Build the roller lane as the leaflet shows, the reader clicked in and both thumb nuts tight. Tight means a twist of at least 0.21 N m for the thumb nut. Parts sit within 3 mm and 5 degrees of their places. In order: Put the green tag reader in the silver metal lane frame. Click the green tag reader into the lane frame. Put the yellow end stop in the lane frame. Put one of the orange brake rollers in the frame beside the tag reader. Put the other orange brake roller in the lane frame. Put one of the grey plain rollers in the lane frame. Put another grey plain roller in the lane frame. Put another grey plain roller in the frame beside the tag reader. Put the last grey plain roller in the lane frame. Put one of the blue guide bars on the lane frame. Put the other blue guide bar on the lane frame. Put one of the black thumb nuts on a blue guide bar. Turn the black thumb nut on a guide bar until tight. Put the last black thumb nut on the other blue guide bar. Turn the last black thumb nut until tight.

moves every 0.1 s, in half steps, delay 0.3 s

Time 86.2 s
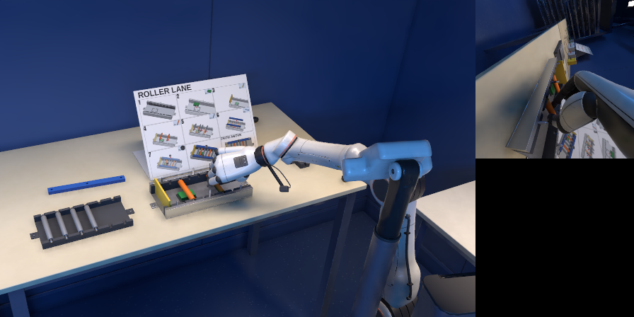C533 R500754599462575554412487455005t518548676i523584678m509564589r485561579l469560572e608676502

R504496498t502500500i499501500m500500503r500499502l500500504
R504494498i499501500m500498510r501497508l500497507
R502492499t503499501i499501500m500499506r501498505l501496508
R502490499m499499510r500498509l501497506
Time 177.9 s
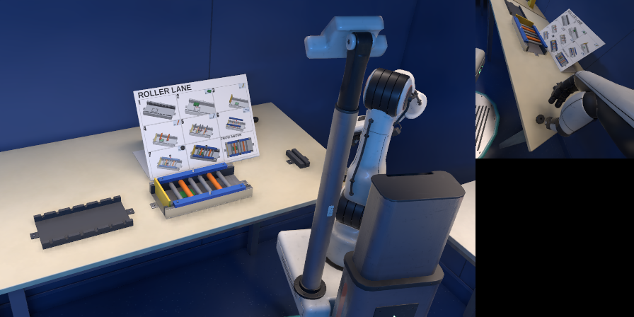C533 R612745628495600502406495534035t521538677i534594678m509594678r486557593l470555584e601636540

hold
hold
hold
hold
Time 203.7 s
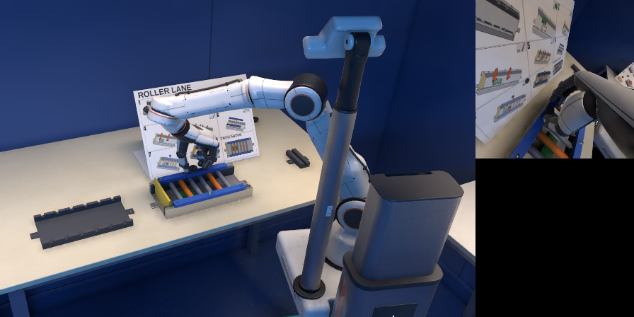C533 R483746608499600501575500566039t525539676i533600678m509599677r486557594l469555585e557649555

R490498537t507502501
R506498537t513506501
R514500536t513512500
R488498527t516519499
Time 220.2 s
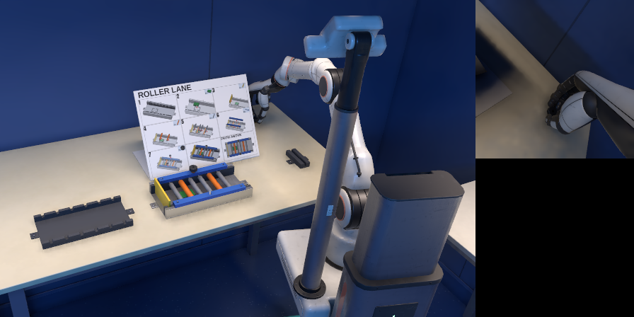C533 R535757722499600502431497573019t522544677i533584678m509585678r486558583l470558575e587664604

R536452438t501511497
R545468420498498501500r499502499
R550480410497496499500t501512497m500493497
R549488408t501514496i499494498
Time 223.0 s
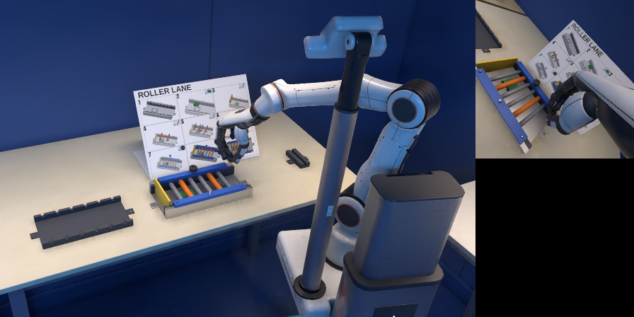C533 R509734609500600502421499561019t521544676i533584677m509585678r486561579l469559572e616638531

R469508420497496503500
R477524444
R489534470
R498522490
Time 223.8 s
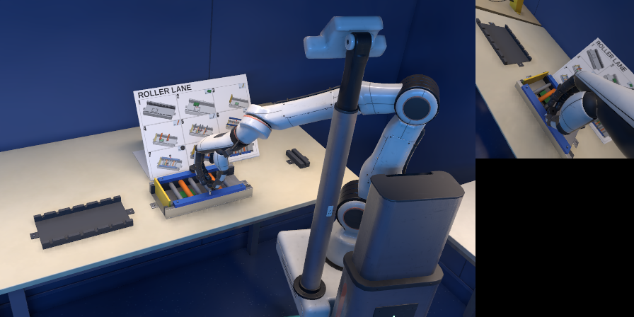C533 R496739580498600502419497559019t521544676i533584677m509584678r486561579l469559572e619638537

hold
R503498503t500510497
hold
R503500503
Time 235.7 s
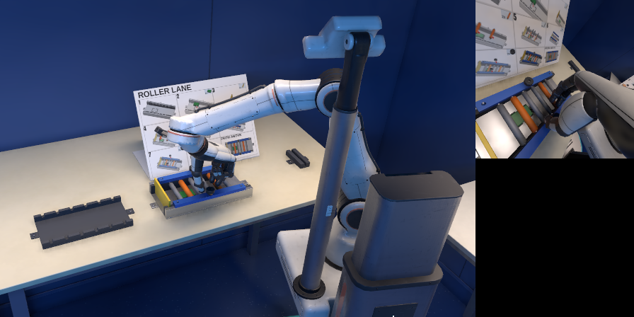C533 R495746583500600500562500578038t523540676i534599678m509599678r486557594l470555584e572641545

R483498530
R476500528
R486500533t506504499
R503500536t507508499
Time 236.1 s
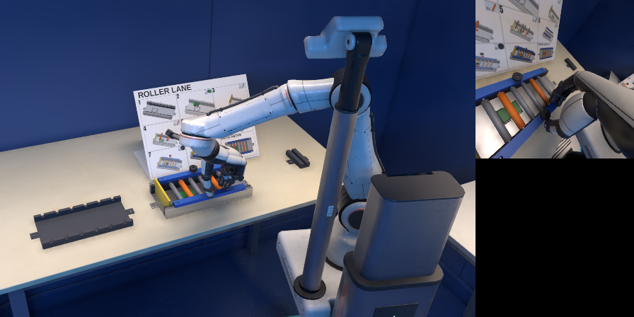C533 R501746582499600500562501579047t517531677i534599678m509599678r486557594l470555584e579639544

R511500534t506513498
R489500520t503518498
R465500496t498519498
R483500453t497509499
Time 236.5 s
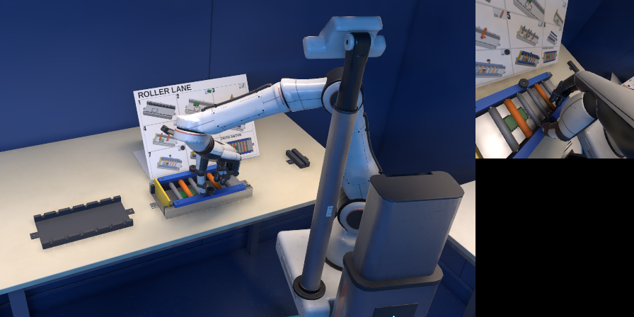C533 R498746588499600499562501579057t524521678i534599678m509599678r486557594l470555584e576640545

R520500423t497498500
R549498452t498494501
R548498500t498494501
R517498528
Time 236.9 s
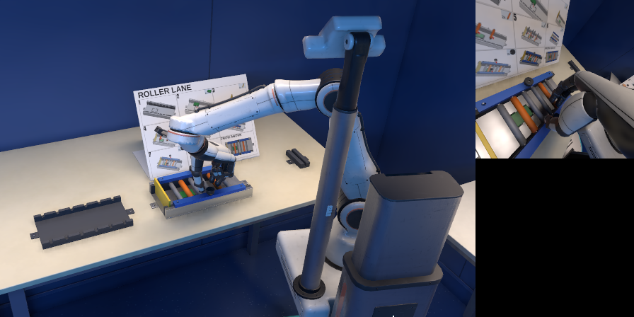C533 R495746583500600500562500578038t524540676i534599678m509599678r486557594l470555584e572641545

R483498530
R476500528
R484500533t506504500
R503500536t508508499
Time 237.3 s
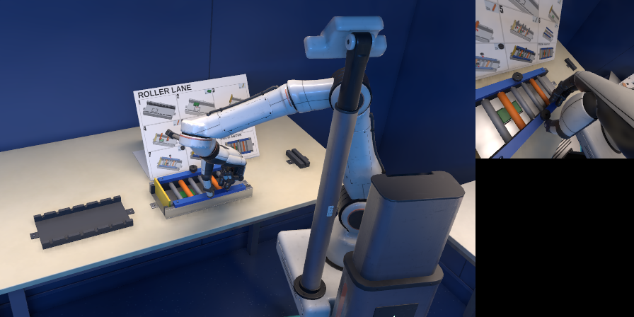C533 R501746582499600500562501579047t517531677i534599678m509599678r486557594l470555584e579639544

R511500534t507513499
R489500520t503517498
R466500493t498518498
R482500451t497508499
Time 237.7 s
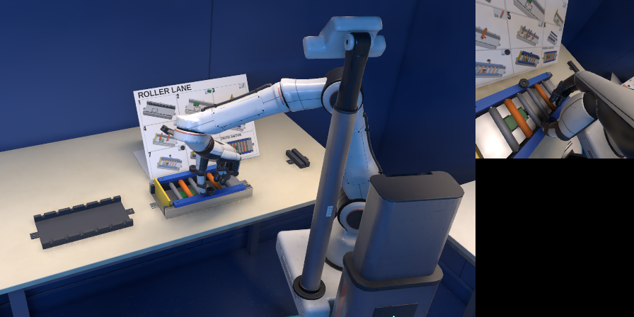C533 R498746587499600499562501579056t522522678i534599678m509599678r486557594l470555584e576640545

R521498425t497498500
R548498455t497494501
R549498502
R518500525
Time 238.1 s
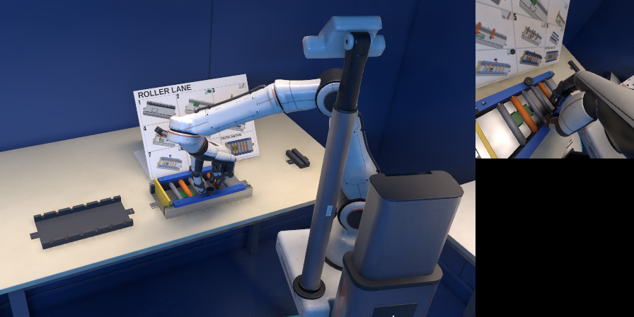C533 R494746586500600500562500578038t524540676i534599678m509599678r486557594l470555584e572641545

R484498529
R474500531
R482498534t506503500
R503500536t508508499
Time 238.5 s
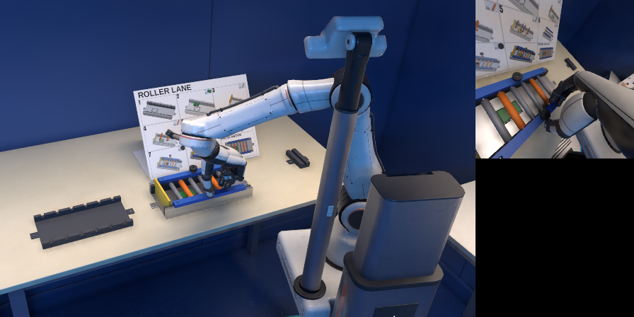C533 R501746582499600500562501579046t517532677i534599678m509599678r486557594l470555584e579639544

R511500534t507513498
R488500518t503517498
R467500495t500520497
R483500453t498511498
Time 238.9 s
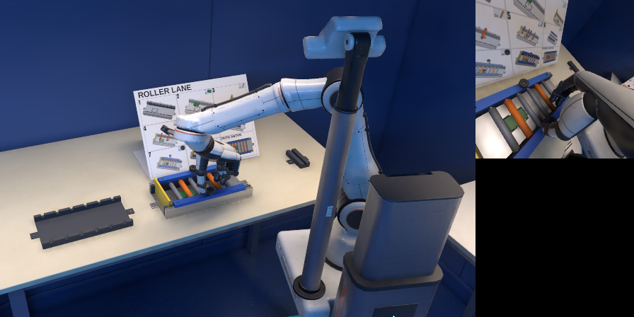C533 R498746587499600499562501579057t521522678i534599678m509599678r486557594l470555584e576640545

R517498425t497499500
Rt497494501
R505498496
hold
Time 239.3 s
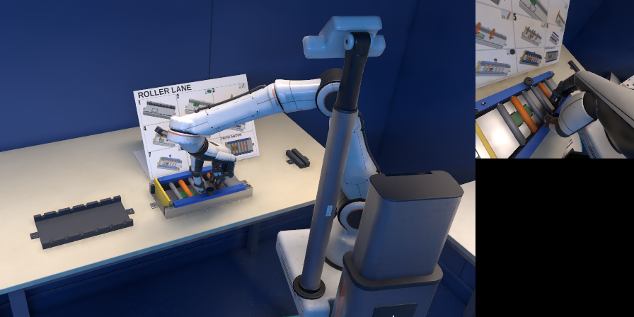C533 R495746583500600500562500578038t524541675i534599678m509599678r486557594l470555584e572641545

hold
hold
hold
R501498502
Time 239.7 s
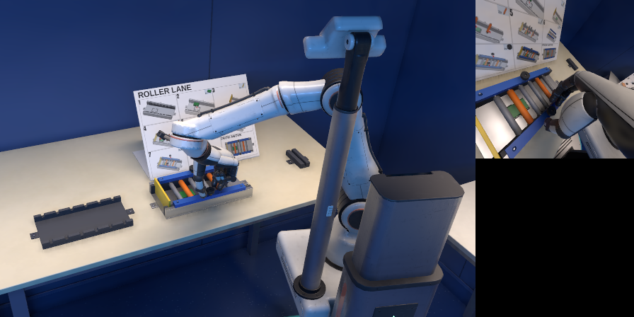C533 R496746580499600500562500579044t522535676i534599678m509599678r486557594l470555584e574641544

R517498503
R542500505
R535500510
R500500520
R477500528t500502500
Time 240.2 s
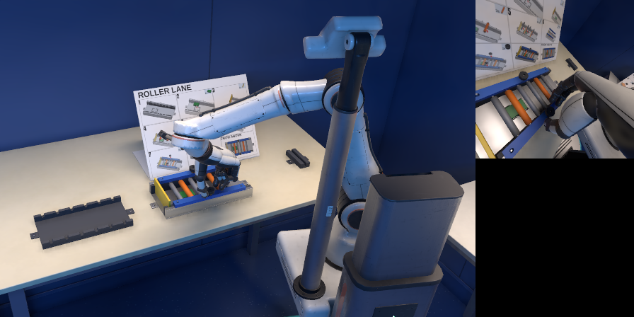C533 R497746581500600500562500579044t522534676i534599678m509599678r486557594l470555584e576640544

R479498531
R491498535t510505501
R505498540t515509501
R495500533t519515500
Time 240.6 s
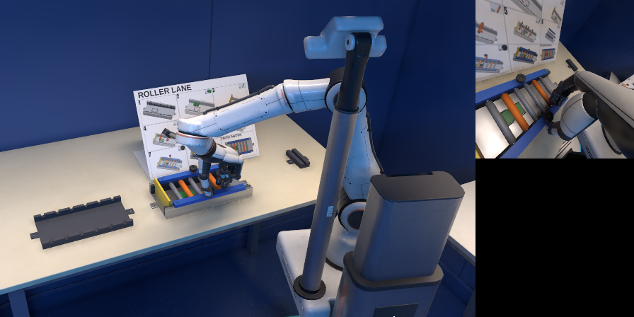C533 R499746584500600499562501579050t511528676i534599678m509599678r486557594l470555584e577640544

R464500518t523523499
R463500486t526529498
R502502440t511518497
R535498436t495498500
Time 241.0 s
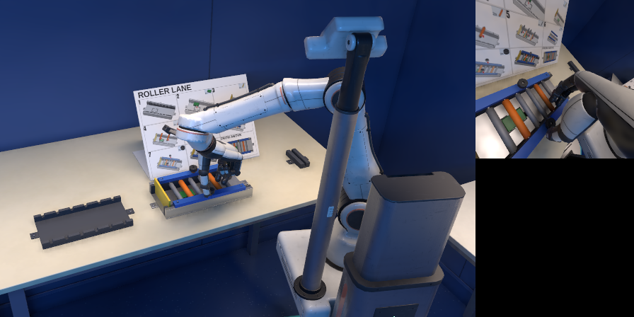C533 R499746588499600499561502579063t507516677i534599678m509599678r486557594l470555584e576640546

R552496479501500502500t491492501
R534500518t490492501
R498500529t494495501
R476500530
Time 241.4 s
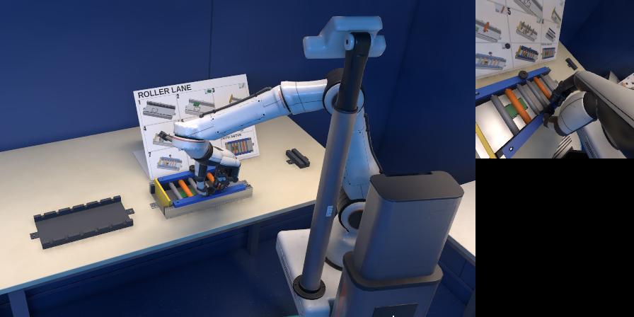C533 R497746580499600501562500579037t530541675i534599678m509599678r486557594l470555584e576640544

R481500531t502503500
R495500533t506506500
R507498536t510510500
R497498532t514516499
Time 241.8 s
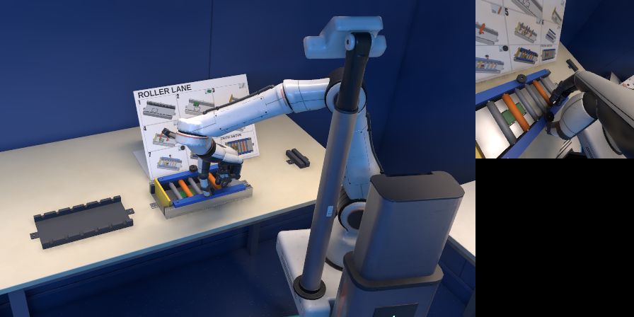C533 R499746584499600500561501579050t515528677i534599678m509599678r486557594l470555584e577640545

R466500517t518523499
R463500486t522529498
R502500440t514523497
R537496435t498500500
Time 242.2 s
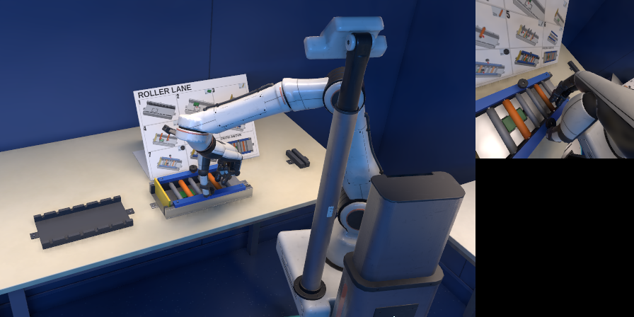C533 R499746588499600499561501579063t507515677i534599678m509599678r486557594l470555584e576640546

R551496477t493492501
R536500517t490491501
R498500529t494495500
R476500530t497499500
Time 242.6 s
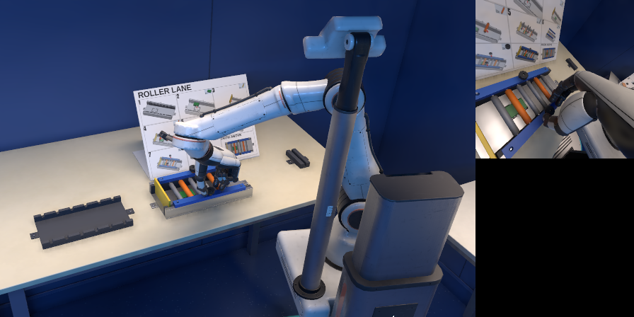C533 R497746580499600501562500579036t530542675i534599678m509599678r486557594l470555584e576640544

R479500531t501502500
R493500534t505505500
R507498536t510510500
R496498530t514515500
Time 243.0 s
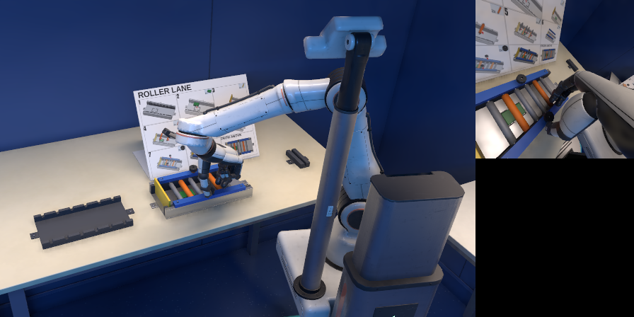C533 R499746584499600500562501579052t513526676i534599678m509599678r486557594l470555584e577640545

R465500516t518523500
R465500485t521529499
R502500440t511521498
R535496436t499500500
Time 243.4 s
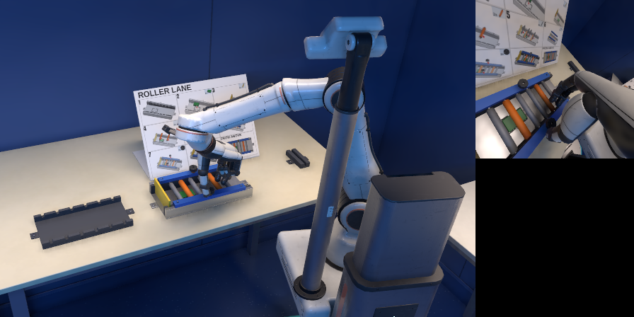C533 R498746588499600499561501579062t510516677i534599678m509599678r486557594l470555584e576640546

R552498479t494492501
R536500517t492491500
R498500529t495495500
R476500530
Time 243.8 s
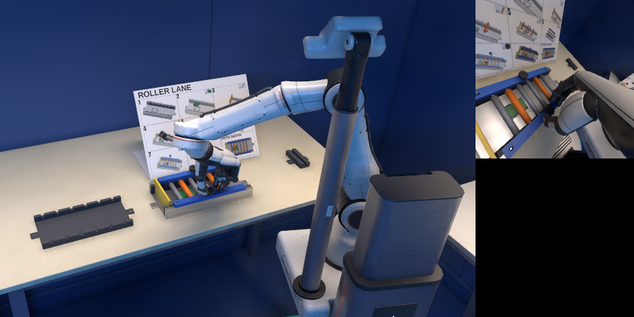C533 R499746579499600501562500579038t527540676i534599678m509599678r486557594l470555584e576640544

R479498531
R493498534t507506500
R507498536t511510500
R496498530t514516499
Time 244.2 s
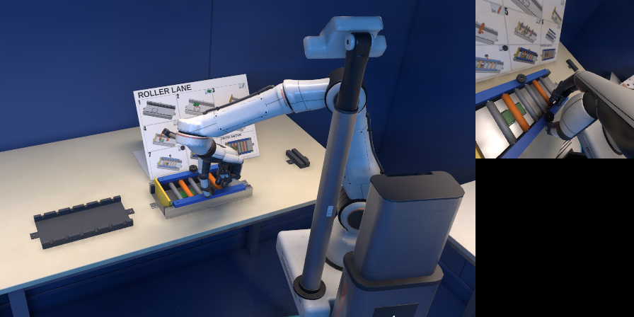C533 R499746584499600500561501579052t514526677i534599678m509599678r486557594l470555584e577640545

R466498517t517523499
R464498488t521529498
R501502438t510519497
R521498434t498499500
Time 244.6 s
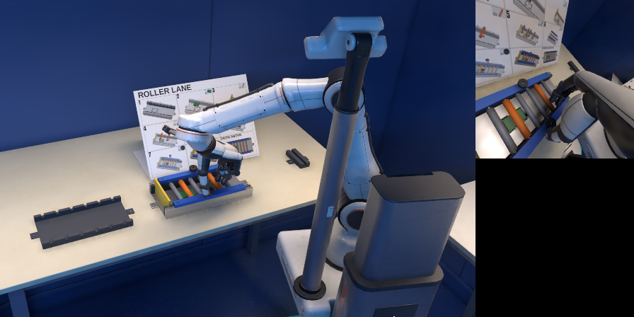C533 R498746588499600499561501579061t513517677i534599678m509599678r486557594l470555584e576640546

R511496475t493492501
R499498507t493491502
hold
hold
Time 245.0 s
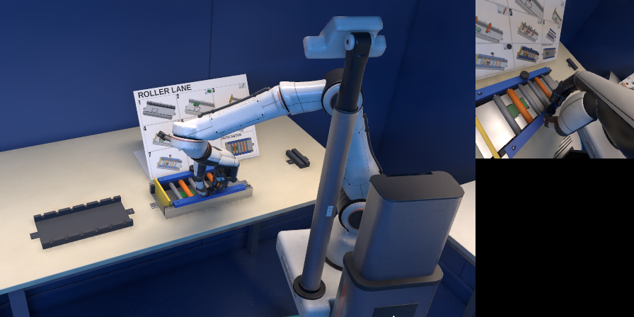C533 R497746579499600501562500579038t527540675i534599678m509599678r486557594l470555584e575640544

hold
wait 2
Rt500506500i500496500m500495500
hold
Rt500506500i500496500m500495500
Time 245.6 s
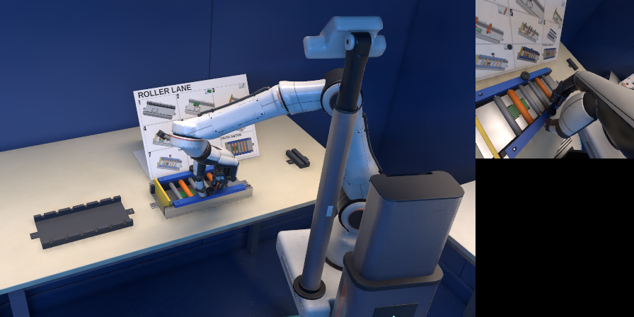C533 R496746580499600500562500579045t521533677i534599678m509599678r486557594l470555584e575640544

Rt500505500i500496500m500495500
Rt500504500i500496500m500495500
Rt500504500i500495500m500495500
Rt500504500i500495500m500495500
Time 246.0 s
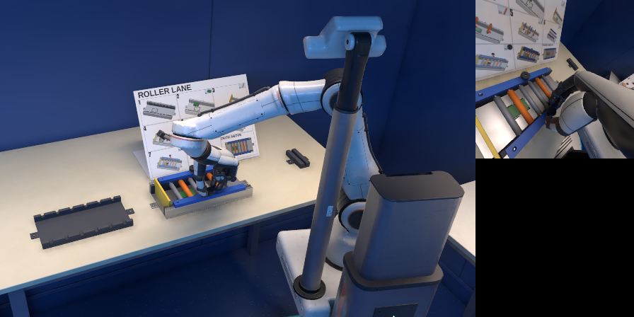C533 R496746580499600500562500579033t522540677i534595678m509594678r486557594l470555584e575640544

Rt499500500i500495500m500495500
Ri499495500m500495500
Ri499495500m499500500
Ri500495500m500501500
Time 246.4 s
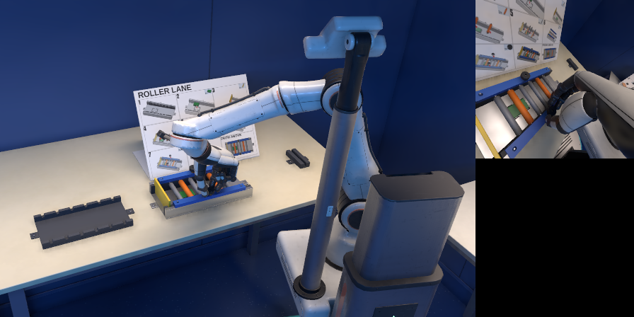C533 R496746580499600500562500579024t522543677i534589678m509587678r486557594l470555584e575640544

Rt501516496i499495498m499493497r500500498l500500499
Rt502528492i498490496m499487495r500500496l501501496
Rt502521494i498493497m500491497r500500496
R503498501500508500500t502522493i498490496m500491496r500500496l501501496
R503498501500522500500t502525491i498488496m500489495r500500496l501501497
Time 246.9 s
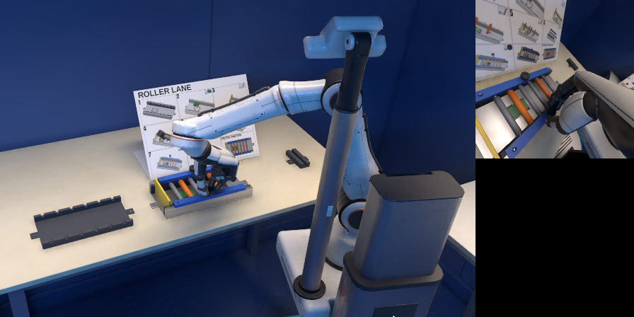C533 R496746581499600500562500579022t521542677i534585679m509587678r486557594l470555584e575640544

R503500501500534500500t503529490i498487495m499487494r500500496l501501497
R502498499500536500500t504532488i497485495m499485493r500501496l500501497
R504498498500536500500t506536486i497484494m499483492r500501496l500501497
R504500500498536501500t508537485i497484494m499481491r499501496l500501497
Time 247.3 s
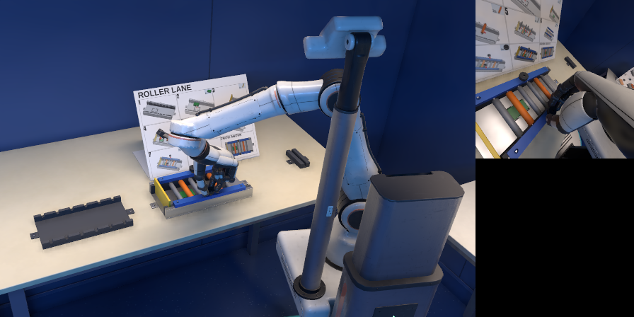C533 R496746580499600500568500574018t521545676i534584678m509585678r486557588l470557579e572641544

R504498498498538501500r499501496l500501497
R504498498500538500500t511537485l500501497
R504498498500538500500t512537485r500502498
R504498498497538499500
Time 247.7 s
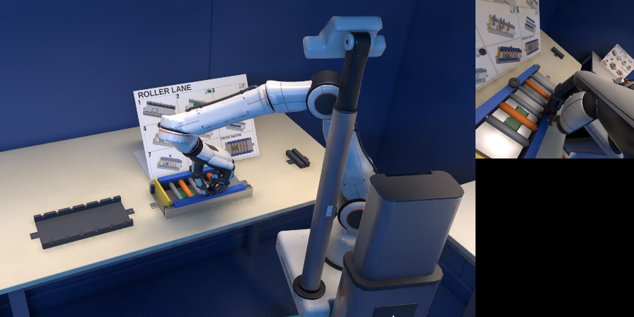C533 R496746581499600501583500555017t517546676i534583677m509585678r486558584l470558576e566644546

R504498498498538501500
R504498498498538501500t514537485m498479490r499502499
R504498498498538501500
R504498498500538500500t517536485
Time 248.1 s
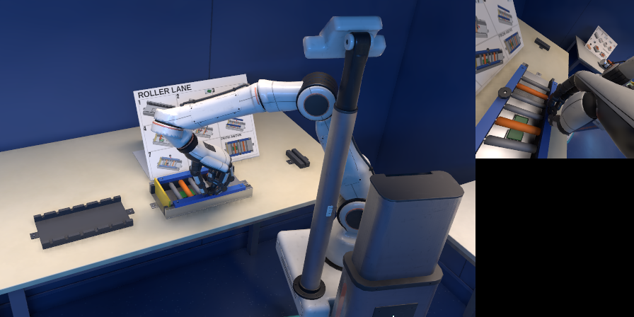C533 R496746581500600501596500527016t515547676i535582677m509586678r486560580l469559572e561646549

R504498498500530500500
R504498498498516501500t518536486i495485494m500481491
hold
hold
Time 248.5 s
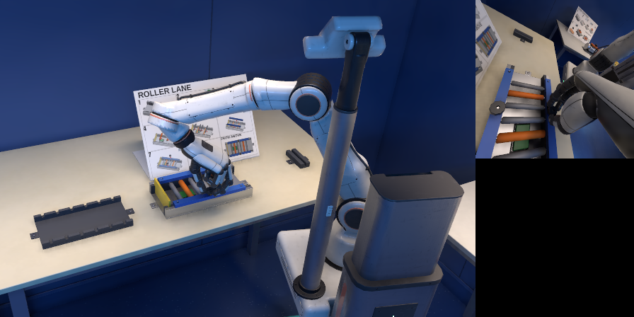C533 R496746581500600501600500503014t514548675i535582677m507585678r485561580l469559572e558649552

Rt510519495i498492497m501490496
Rt500501500i501500500m500499500
Rt500499500i501501500m500501500
Rt501499500i500502500m499502500
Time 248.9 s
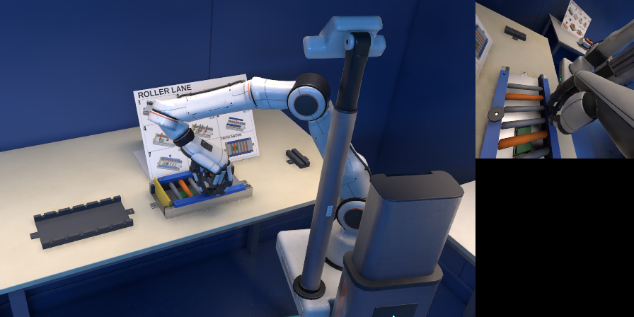C533 R496746581500600500600500494015t514548675i534582677m507585678r485561580l469559572e557649553

Rt501499500i500502500m500502500
Rt501498500i500503500m500503500
Rt504492500i500510500m501508500r500497504l500498505
Rt507492500i500511500r501496505
